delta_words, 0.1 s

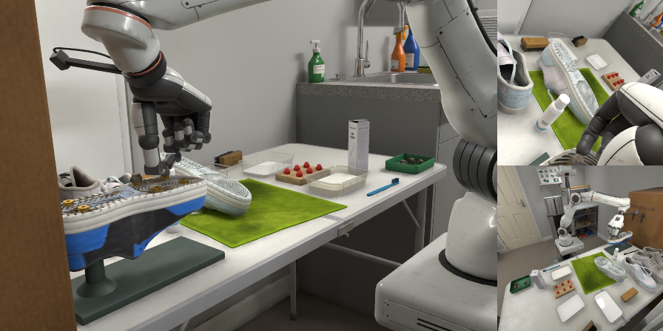R -147 214 810, 1 100 4, 29 -4 96, 2, tips 24 49 154, 26 81 156, 9 62 98, -14 57 87, -30 56 79. Base. Camera 1072, -1 24 97, 100 3 0

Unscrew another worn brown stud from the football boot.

R away 2 ccw 20 close 2t502507498i501495498m500501496r500500497l500501498 B500500500
